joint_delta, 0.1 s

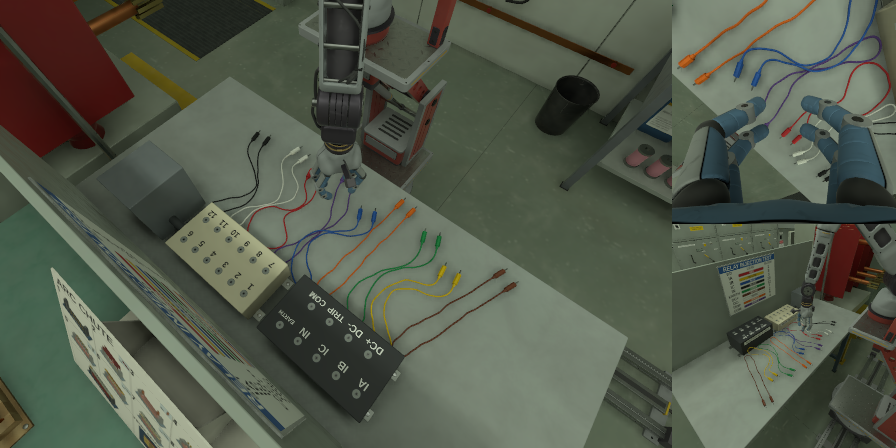R joints -32 42 128 -1 10 65, 507 222 148, 0 0 -100, 84 -54 0, 39, tips 18 -28 147, 18 27 146, -18 27 146, -18 -27 146. Torso joints 591. Base. Camera 862 500 830, -36 -28 -89, -64 77 1

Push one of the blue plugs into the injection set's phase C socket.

R449537477497486649501t500500500i500500500m500500500r500500500
